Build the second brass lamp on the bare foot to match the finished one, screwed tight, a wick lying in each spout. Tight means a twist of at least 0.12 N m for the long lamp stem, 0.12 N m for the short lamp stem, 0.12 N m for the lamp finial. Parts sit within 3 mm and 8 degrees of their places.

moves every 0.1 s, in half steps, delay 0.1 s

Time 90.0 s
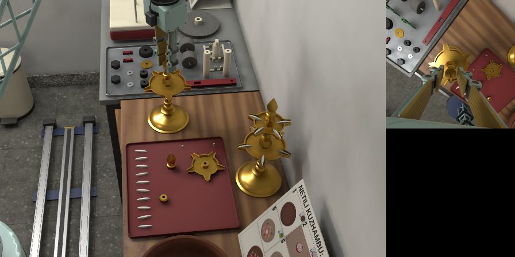C548 R481759552500600500565500424038e428602475

R500500500500418500500
R500500500500420500500
R500500500500420500500
R500500500500418500500
R500500500500418500500
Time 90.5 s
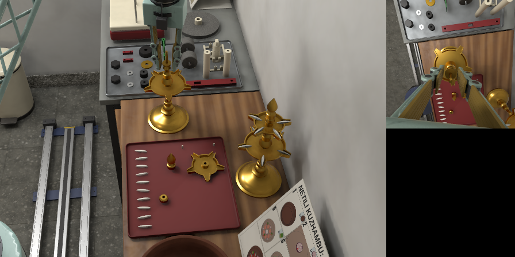C548 R481759552500600500600500490038e428602475

R500500500500420500500
R500500500500418500500
R500500500500418500500
R500500500500418500500
R500500500500420500500
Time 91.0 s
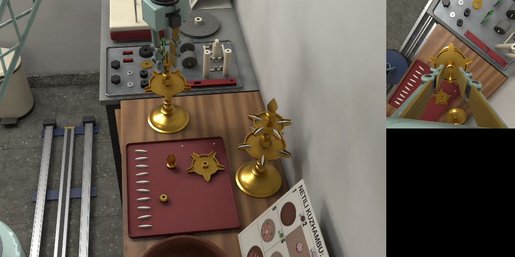C548 R481759552500600500578500563038e428602475

R500500500500420500500
R500500500500418500500
R500500500500418500500
R500500500500418500500
R500500500500418500500
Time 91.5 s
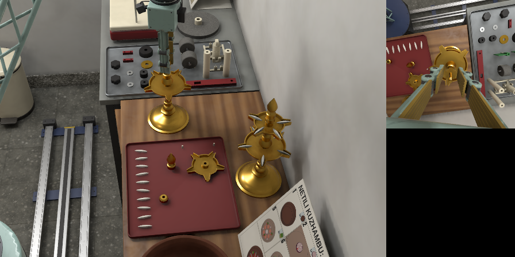C548 R481759552500600500513500599038e428602476

R500500500500418500500
R500500500500418500500
R500500500500420500500
R500500500500444500500
R500500500500476500500
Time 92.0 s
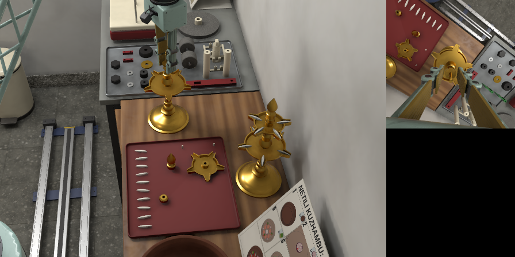C548 R481759552500600500440500580038e428602476

hold
R500500500500502500462
hold
hold
hold
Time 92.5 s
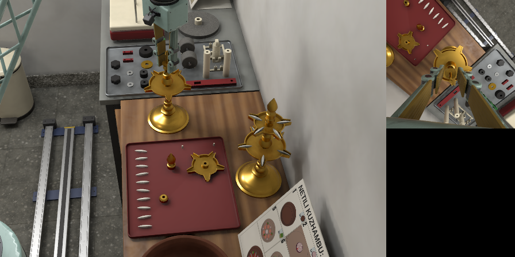C548 R481759552500600500432500574036e428602476

hold
hold
hold
R500500500502524500500
R500500500502558500500
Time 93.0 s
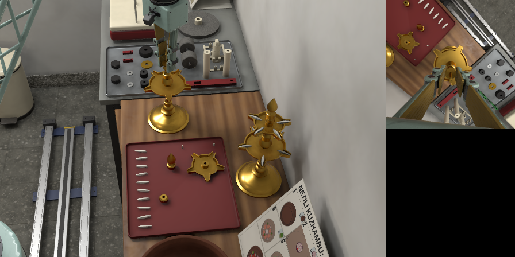C548 R481759552500600500434500575027e428602476

R500500500500576500500
R500500500500580500500
R500500500502582500500
R500500500500582500500
R500500500500582500500
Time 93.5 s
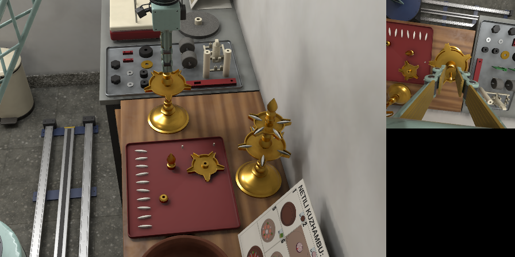C548 R481759552500600500500500600027e428602476

R500500500502582500500
R500500500500582500500
R500500500500582500500
R500500500502582500500
R500500500500580500500
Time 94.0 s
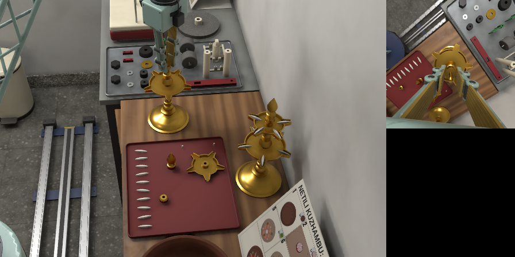C548 R481759552500600500569500572027e428602476

R500500500500580500500
R500500500500582500500
R500500500500582500500
R500500500500582500500
R500500500500582500500
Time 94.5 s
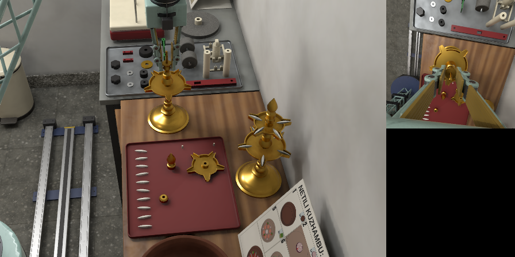C548 R481759552500600500600500504027e428602475

R500500500500582500500
R500500500500580500500
R500500500500580500500
R500500500500582500500
R500500500500582500500
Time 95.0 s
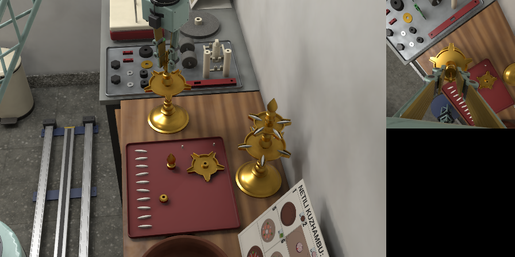C548 R481759552500600500580500440027e428602475

R500500500500582500500
R500498500500582500500
R500498500500582500500
R500498500500582500500
R500498500500582500500
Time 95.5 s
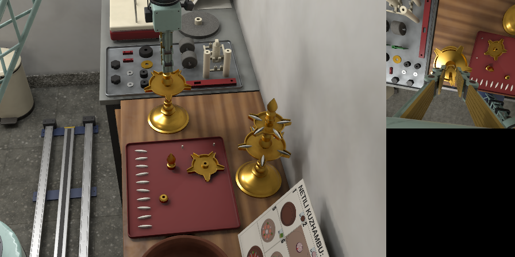C548 R481759552500600500515500401027e428602475

R500498500500582500500
R500498500500582500500
R500498500500580500500
R500498500500580500500
R500498500500582500500
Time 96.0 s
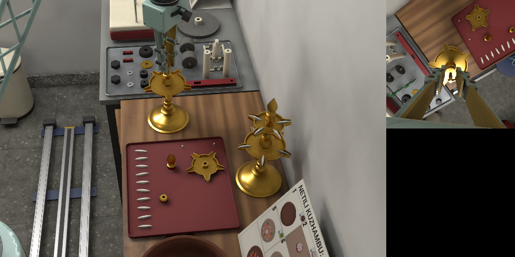C548 R481759552500600500436500423027e428602475

R500498500500582500500
R500498500500582500500
R500498500500582500500
R500498500500582500500
R500498500500582500500
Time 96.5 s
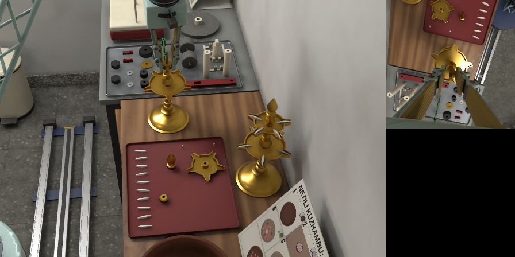C548 R481759552500600500402500482027e428602475

R500498500500580500500
R500498500500556500500
R500498500500524500500
hold
hold
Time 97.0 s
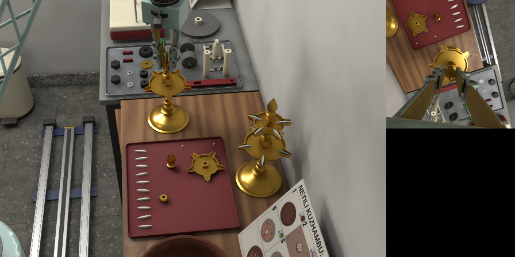C548 R481759552500600500407500537027e428602476

hold
hold
R500496500
hold
hold
R500496500500500500510
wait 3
R500502500500490500500
R500500500500460500500
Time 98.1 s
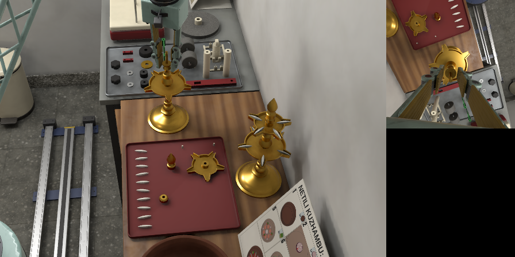C548 R481759552500600500407500537038e427602475

R500500500500430500500
R500500500500418500500
R500500500500418500500
R500500500500418500500
R500500500500418500500
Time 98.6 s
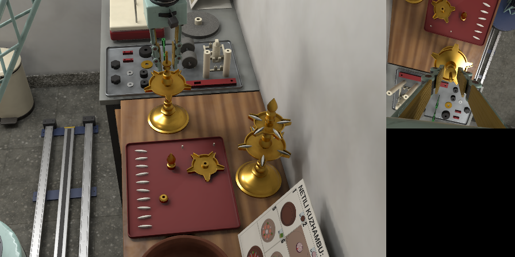C548 R481759552500600500404500472038e427602475

R500500500500418500500
R500500500500418500500
R500500500500418500500
R500500500498420500500
R500500500498420500500
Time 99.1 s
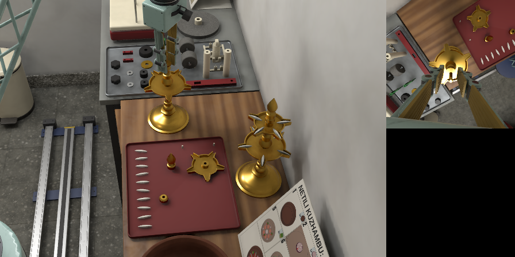C548 R481759552500600500450500413038e428602475

R500500500500418500500
R500500500500418500500
R500500500500418500500
R500500500500418500500
R500500500500418500500
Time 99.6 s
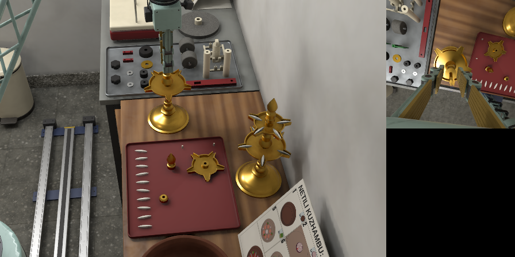C548 R481759552500600500525500403038e428602475

R500500500500418500500
R500500500500418500500
R500500500500420500500
R500500500500420500500
R500500500500418500500
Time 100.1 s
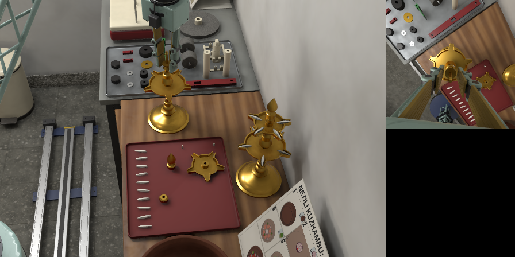C548 R481759552500600500585500447038e428602475

R500500500500418500500
R500500500500418500500
R500500500500418500500
R500500500500418500500
R500500500500420500500
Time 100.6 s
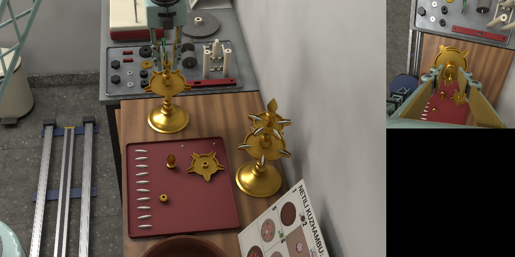C548 R481759552500600500598500522038e428602475

R500500500500420500500
R500500500500418500500
R500500500500418498500
R500500500500418498500
R500500500500420500500
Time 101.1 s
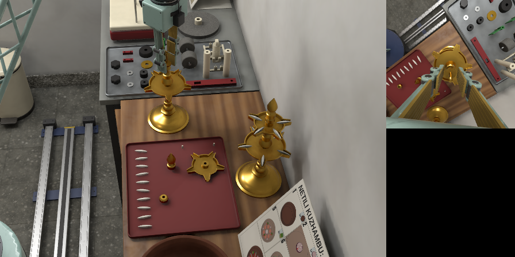C548 R481759552500600500555500583038e428602475

R500500500500420500500
R500500500500418500500
R500500500500418500500
R500500500500418500500
R500500500500418500500
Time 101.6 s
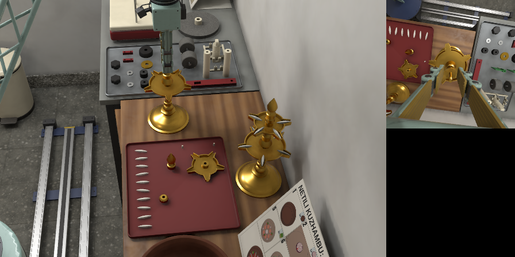C548 R481759552500600500489500599038e428602475

R500500500500420500500
R500500500500430500500
R500500500500460500500
R500500500500486500500
R500500500
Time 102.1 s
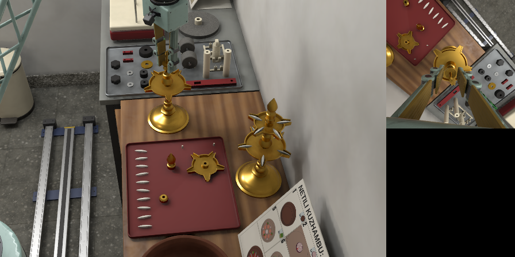C548 R481759552500600500432500573038e428602475

R500500500500502500462
hold
hold
hold
hold
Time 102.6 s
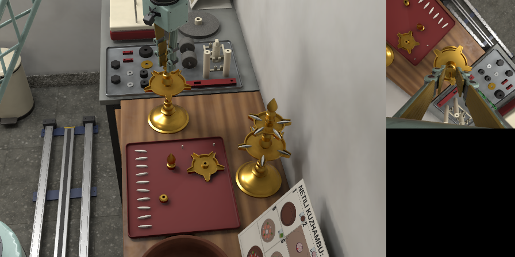C548 R481759552500600500432500573028e428602475

hold
R500500500500510500500
R500500500500540500500
R500500500500568500500
R500500500500580500500
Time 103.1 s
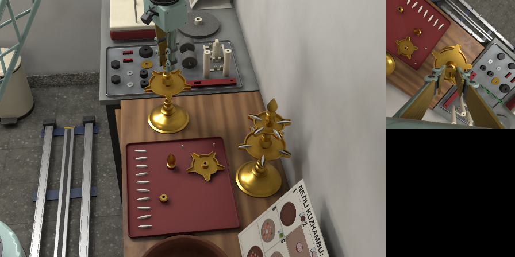C548 R481759552500600500448500585028e428602475

R500500500500582500500
R500500500500582500500
R500500500500582500500
R500500500500582500500
R500500500500582500500
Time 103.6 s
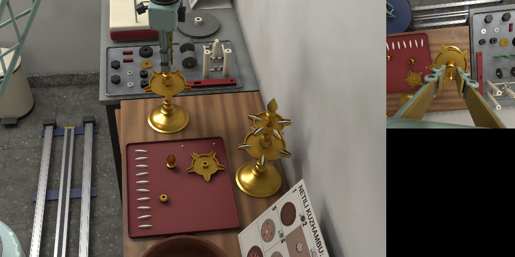C548 R481759552500600500514500599028e428602475

R500500500500582500500
R500500500500582500500
R500500500500580500500
R500500502500582500500
R500500502500582500500
